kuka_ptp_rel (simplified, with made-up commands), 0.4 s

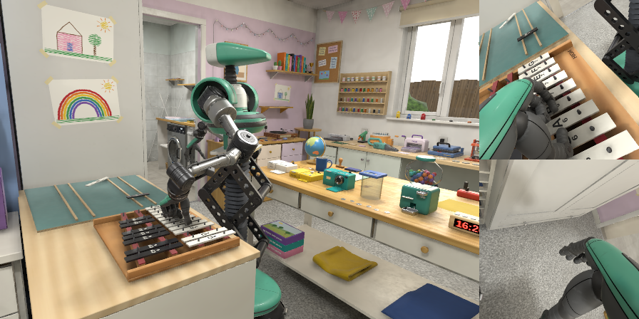R joints -15 8 0 138 0 -97 0, 316 -242 64, -24 -14 -96, 97 1 -24, 96, tips 15 -12 123, 21 106 124, 4 106 125, -13 107 122, -28 104 102. L joints -49 28 74 75 90 -107 -100, -32 591 39, -14 -18 -97, -80 60 0, 15, tips 17 -26 106, 17 -68 107, 6 -43 73, -10 -41 64, -21 -39 59. Torso joints 324. Base. Camera -463 1423 442, 28 -94 -20, -96 -29 3

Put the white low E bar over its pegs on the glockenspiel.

L: PTP_REL {A1 -0.73, A2 -0.85, A3 1.71, A4 4.18, A5 1.16, A6 -1.28, A7 3.54}
L: GRIP(16.0)
L: SET_thumb({thumb_x 0.0, thumb_y 1.1, thumb_z 0.1})
L: SET_index({index_x 0.1, index_y -0.9, index_z 0.2})
L: SET_middle({middle_x 0.0, middle_y 0.2, middle_z 1.2})
L: SET_ring({ring_x 0.0, ring_y 0.9, ring_z 1.3})
